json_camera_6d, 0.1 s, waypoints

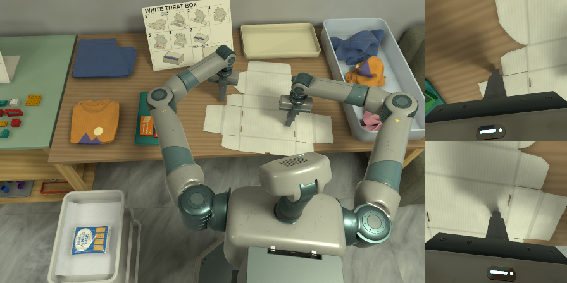R 341 -82 1468, -1 53 85, 99 10 -5, 0. L 46 -207 1534, -2 53 85, 98 16 -8, 0. Base. Camera 1981, 1 -53 -85
{"right": {"position": [0.341, -0.082, 1.468], "rotation": [0.109, -0.843, 0.527, 0.994, 0.099, -0.047], "gripper": 0.000}, "left": {"position": [0.046, -0.207, 1.534], "rotation": [0.176, -0.833, 0.524, 0.984, 0.158, -0.080], "gripper": 0.000}, "base": [0.000, 0.000, 0.000]}

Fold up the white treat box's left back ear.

{"right": {"position": [0.340, -0.077, 1.480], "rotation": [0.111, -0.841, 0.529, 0.994, 0.099, -0.050], "gripper": 0.000}, "left": {"position": [0.046, -0.205, 1.538], "rotation": [0.184, -0.830, 0.526, 0.983, 0.161, -0.089], "gripper": 0.000}, "base": [0.000, 0.000, -0.001]}
